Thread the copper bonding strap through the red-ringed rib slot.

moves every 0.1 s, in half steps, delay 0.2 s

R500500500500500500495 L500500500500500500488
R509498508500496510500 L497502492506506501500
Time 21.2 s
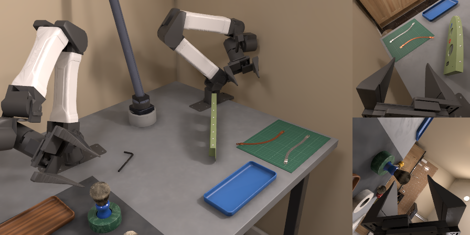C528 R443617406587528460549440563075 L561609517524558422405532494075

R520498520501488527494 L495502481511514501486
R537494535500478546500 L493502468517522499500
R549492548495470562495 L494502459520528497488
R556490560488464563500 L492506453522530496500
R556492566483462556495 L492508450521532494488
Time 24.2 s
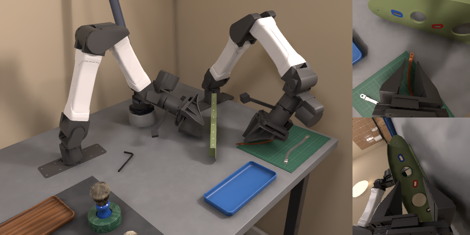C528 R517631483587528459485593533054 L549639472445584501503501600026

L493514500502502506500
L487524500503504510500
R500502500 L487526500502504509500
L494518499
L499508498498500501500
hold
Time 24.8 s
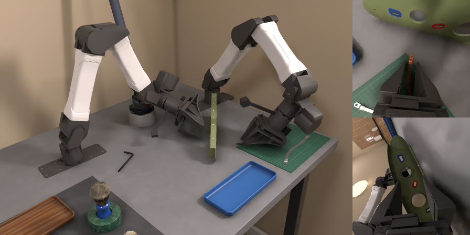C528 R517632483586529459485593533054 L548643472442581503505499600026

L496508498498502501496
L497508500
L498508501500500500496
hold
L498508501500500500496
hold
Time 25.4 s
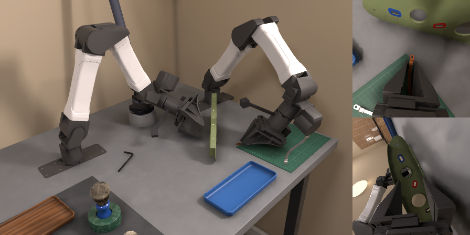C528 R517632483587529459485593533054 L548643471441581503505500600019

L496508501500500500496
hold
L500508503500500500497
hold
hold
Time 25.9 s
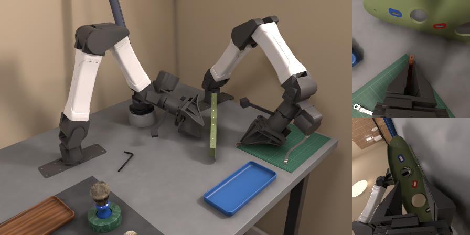C528 R517632483587529459485593533054 L548643471441581502504501600009

L497508500
L500508500502502499497
L500508500502500499506
hold
hold
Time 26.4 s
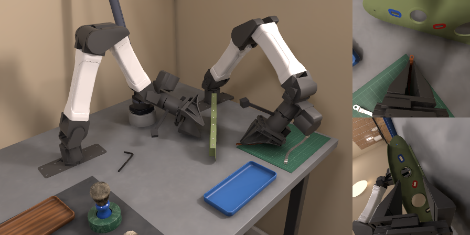C528 R517632483587529459485593533054 L547643471441581503505500600009

L501508502500502500500
hold
hold
R504502505497500500476 L493494508508498501500
R509504511498498497500 L489480516517494502500
R514504515496498495500 L482472526525492503500
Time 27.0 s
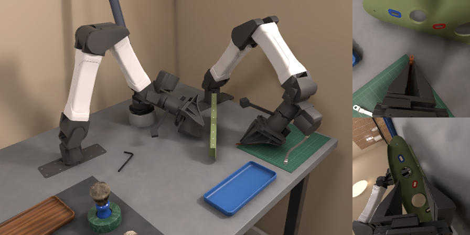C528 R517632483587529459485593533052 L547642472441581503505500600009

R516504518496498495500 L479470531528492504500
R519502518496498495500 L474472535529490505500
R522502516 L471476538529488505500
R523502510499498496500 L463480534528490506500
R523502510 L455482527525492506500
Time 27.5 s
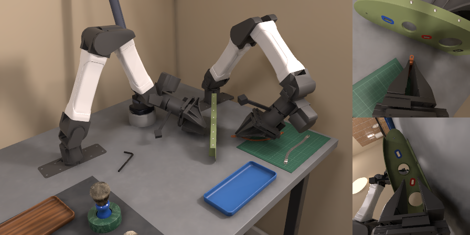C528 R520633486588525459487595530030 L543637478437576515497478597009

R518504504 L459486516518496504500
R517502499 L470490508
R510502497 L486494501
hold
hold
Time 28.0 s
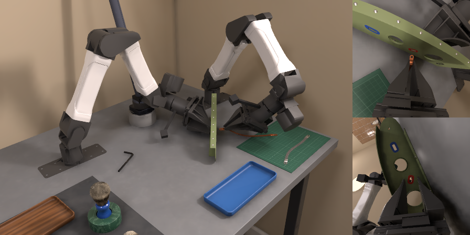C528 R525633487589523460489595530030 L535635483434571524494463593009

hold
L494494499501498502500
L492492499
L490492500502498503500
L493492500504498502500
hold
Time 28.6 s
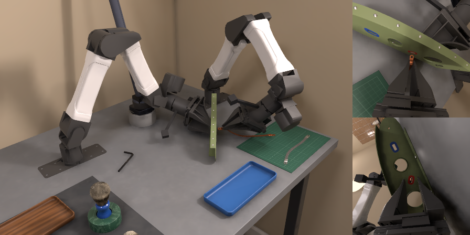C528 R525633487589523460489595530030 L534634483433570524494462592009

hold
hold
R504504499498500501492 L496498498500498500500
L495500496
R506502498500500503500 L492500496499500498500
R506502498 L490498497497502500500
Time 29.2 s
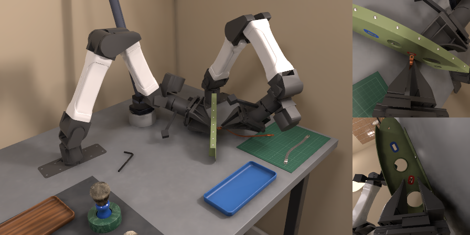C528 R525633487589523460488595529022 L533634483433570524493461592009

R505502496500500503500 L488498497
R506500498 L488498497500502500500
R506500498 L485496497502502499500
R506500498 L485496497502502499500
L488496497
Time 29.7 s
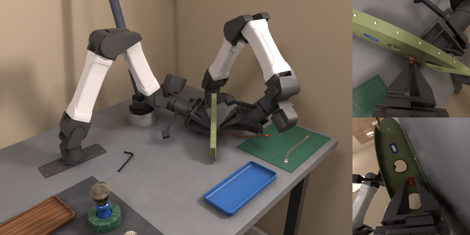C528 R526633486588524460487595529022 L531634482433570525494461592009

L493496498500502500500
hold
hold
R506500501498500501491
R507498500498500501478
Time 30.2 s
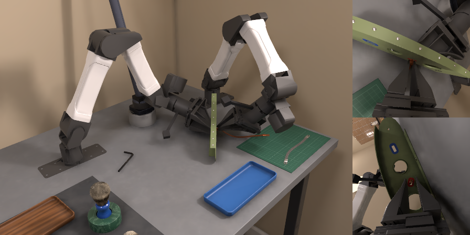C528 R526633486588524460487595529022 L530635482434571527495460592009

hold
hold
hold
hold
hold
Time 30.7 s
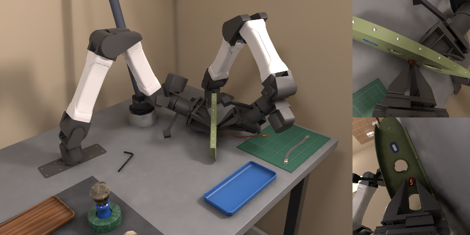C528 R526633486588524460487595529011 L530635482434571527495461592009

hold
hold
L494496499500500503510
L494496499500500503509
hold
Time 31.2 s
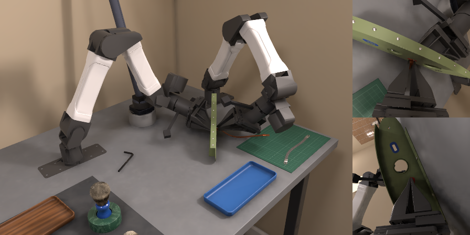C528 R526633486588524460487595529001 L530635482434571527495461592011

hold
R502500499507500502500 L500488500497500500500
R501498502518502501500 L510480500490500497500
R498496501530504500500 L516472501483502491512
R498494501536506500500 L521468504475500487500
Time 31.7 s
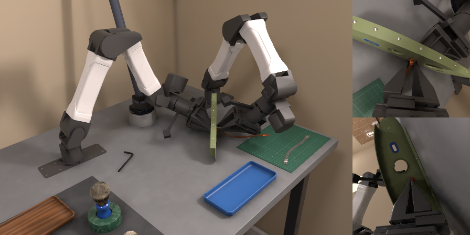C528 R527633486588526460487594532001 L530634482435572525494463593018

R498492501534506502500 L520468507469500483531
R497492502530504500500 L519472511470500480500
R491492502522504499500 L516474511469500479525
R486494501512502499500 L516476511469500479500
R479496496 L516474511470500480500
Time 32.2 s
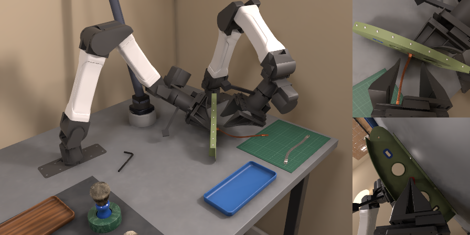C528 R526633487586536465488582555001 L535627483445583508491485598061

R475496494 L516474511470500480500
R470496498506502501500 L517474512470500480500
R462500499514506502500 L517474512469500479500
R450504501524510505500 L516476511471500482500
R438508502531512504500 L512482509479500486500
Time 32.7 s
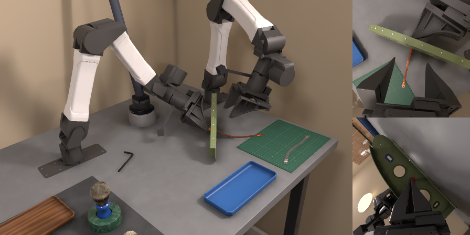C528 R520632487586539466488579560001 L538621485459590485491513599075

R434510503535512506500 L508490507487500490500
R431512502535512506500
R440510503530510507500
R453506501522508506500 L503500500
R473504501512504503500
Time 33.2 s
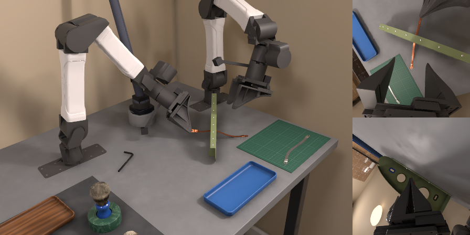C528 R506635488581551470492560580001 L540617486467590473492526596075

hold
R493502500
hold
hold
hold
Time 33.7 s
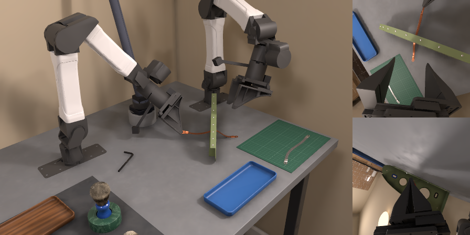C528 R501635488579554472494553584001 L540617486467590473492526596075

R497500500501500502513
hold
hold
R498498504
R497496502502498499511
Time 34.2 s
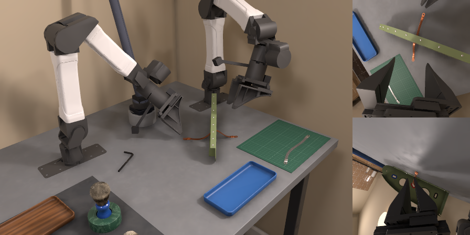C528 R501636487579555471494553584014 L540617486467590473492526596075

R484488502
R470478500502500499525
R456462496500500500500
R450450491500500500529
R449442486
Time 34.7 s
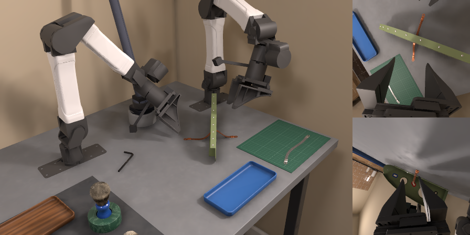C528 R498633488579555472493553585050 L540617486467590473492526596075

R451442485
R460448488
R472458494
R485472497
hold
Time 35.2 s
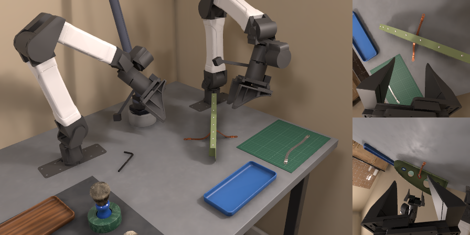C528 R487620485579555472493553585075 L540617486467590473492526596075

hold
hold
hold
hold
hold
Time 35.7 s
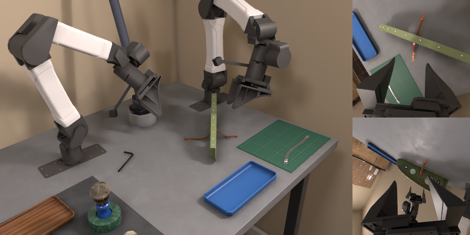C528 R485619485579555472493553584075 L540617486467590473492526596075

hold
hold
hold
hold
hold
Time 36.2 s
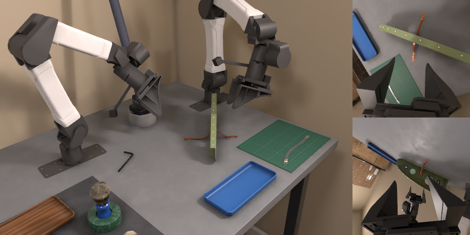C528 R485619485579555472493553584075 L540617486467590473492526596075

done
